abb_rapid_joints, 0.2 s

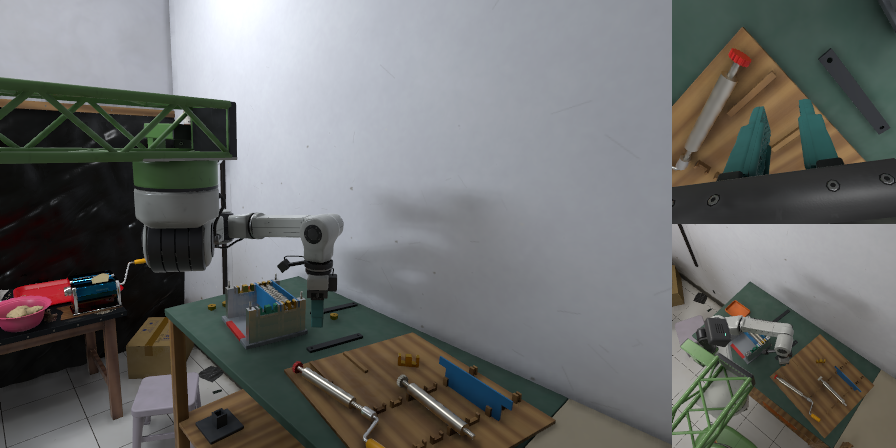R joints -56 81 88 126 -83 -96 -23, 657 -35 126, 0 -1 -100, 72 69 0, 29. Torso joints 353. Base. Camera -3 -701 569, 72 67 -21, 69 -73 4
MoveAbsJ [-55.9,81.1,88.5,125.8,-83.5,-96.1,-23.0], vmax, fine, tool0;
g_MoveTo 29.3;
Set_torso [353.3];
Set_base [0.0,0.0,0.0];

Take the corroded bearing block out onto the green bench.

MoveAbsJ [-65.6,82.6,87.8,127.0,-85.3,-96.3,-25.0], vmax, fine, tool0;
Set_torso [352.5];
